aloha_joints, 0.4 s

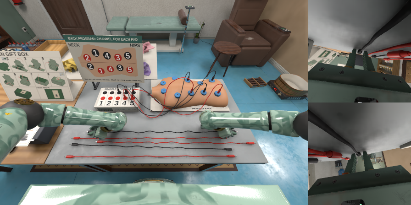R joints 66 44 -110 94 88 -133 28, 380 -422 15, -1 -82 -57, 100 -1 0, 22. L joints 69 32 -116 94 103 -141 43, 377 338 15, 0 82 -57, -100 0 0, 21. Torso joints 365. Base. Head 0 53. Camera 130 0 594, 61 0 -79, 0 -100 0
[1.212, 0.550, -2.018, 1.632, 1.799, -2.464, 0.757, 0.19, 1.152, 0.772, -1.917, 1.641, 1.533, -2.319, 0.486, 0.20, 0.365, 0.000, 0.000, 0.000, 0.001, 0.919]

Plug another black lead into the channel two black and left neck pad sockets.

[1.208, 0.549, -2.016, 1.627, 1.793, -2.461, 0.752, 0.00, 1.151, 0.773, -1.914, 1.639, 1.533, -2.310, 0.470, 0.00, 0.364, 0.000, 0.000, 0.000, 0.001, 0.918]
